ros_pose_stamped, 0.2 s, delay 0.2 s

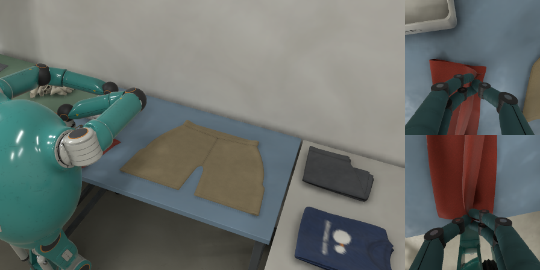R 249 66 850, 1 0 -100, 1 -100 0, 0, tips 0 -11 145, 12 1 145, -12 -1 145. L 483 43 854, 0 0 -100, 1 -100 0, 0, tips 0 7 145, 12 -6 147, -12 2 144. Base. Camera -746 -1059 2093, 71 36 -60, 51 -85 9
right_pose: {position: {x: 0.2493, y: 0.0657, z: 0.8500}, orientation: {x: 1.000, y: 0.005, z: 0.004, w: 0.001}}
right_gripper: {position: 0.0000}
right_thumb: {thumb_x: 0.0000, thumb_y: -0.0105, thumb_z: 0.1446}
right_index: {index_x: 0.0115, index_y: 0.0015, index_z: 0.1454}
right_middle: {middle_x: -0.0115, middle_y: -0.0011, middle_z: 0.1447}
left_pose: {position: {x: 0.4829, y: 0.0427, z: 0.8538}, orientation: {x: 1.000, y: 0.005, z: 0.000, w: 0.002}}
left_gripper: {position: 0.0000}
left_thumb: {thumb_x: 0.0000, thumb_y: 0.0070, thumb_z: 0.1448}
left_index: {index_x: 0.0115, index_y: -0.0055, index_z: 0.1469}
left_middle: {middle_x: -0.0115, middle_y: 0.0019, middle_z: 0.1441}
base: {forward: 0.0000, left: 0.0000, turn_left: 0.000}

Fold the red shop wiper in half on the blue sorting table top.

right_pose: {position: {x: 0.2496, y: 0.0589, z: 0.8341}, orientation: {x: 1.000, y: 0.005, z: 0.005, w: 0.001}}
right_thumb: {thumb_x: 0.0000, thumb_y: 0.0007, thumb_z: 0.1393}
right_index: {index_x: 0.0115, index_y: -0.0065, index_z: 0.1414}
right_middle: {middle_x: -0.0115, middle_y: -0.0070, middle_z: 0.1414}
left_pose: {position: {x: 0.4833, y: 0.0344, z: 0.8341}, orientation: {x: 1.000, y: 0.005, z: 0.001, w: 0.002}}
left_thumb: {thumb_x: 0.0000, thumb_y: -0.0050, thumb_z: 0.1388}
left_index: {index_x: 0.0115, index_y: 0.0058, index_z: 0.1416}
left_middle: {middle_x: -0.0115, middle_y: 0.0064, middle_z: 0.1413}
base: {forward: -0.0001, left: 0.0002, turn_left: 0.000}
